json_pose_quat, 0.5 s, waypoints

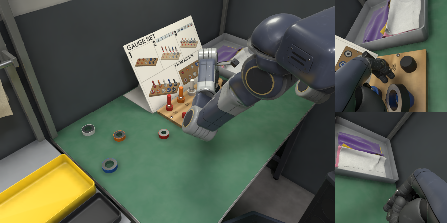R 450 -299 1092, 9 0 -100, 100 -4 9, 0, tips 21 44 80, 17 48 124, 6 43 74, -10 40 66, -22 39 60. L 556 51 894, -5 -9 -99, -84 54 -1, 72, tips 15 -3 124, 24 -90 125, 6 -90 125, -9 -40 66, -21 -39 60. Base. Camera -311 602 1602, 71 -27 -65, -36 -93 0
{"right": {"position": [0.450, -0.299, 1.092], "rotation": [0.031, 0.721, 0.692, 0.034], "gripper": 0.000, "thumb": [0.021, 0.044, 0.080], "index": [0.017, 0.048, 0.124], "middle": [0.006, 0.043, 0.074], "ring": [-0.010, 0.040, 0.066], "little": [-0.022, 0.039, 0.060]}, "left": {"position": [0.556, 0.051, 0.894], "rotation": [0.044, 0.480, -0.875, 0.030], "gripper": 0.072, "thumb": [0.015, -0.003, 0.124], "index": [0.024, -0.090, 0.125], "middle": [0.006, -0.090, 0.125], "ring": [-0.009, -0.040, 0.066], "little": [-0.021, -0.039, 0.060]}, "base": [0.000, 0.000, 0.000]}

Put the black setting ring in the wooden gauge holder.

{"right": {"thumb": [0.021, 0.044, 0.081], "index": [0.017, 0.047, 0.124], "little": [-0.023, 0.039, 0.060]}, "left": {"position": [0.556, 0.051, 0.885], "rotation": [0.043, 0.480, -0.876, 0.030], "thumb": [0.015, -0.004, 0.124], "middle": [0.006, -0.091, 0.125]}}
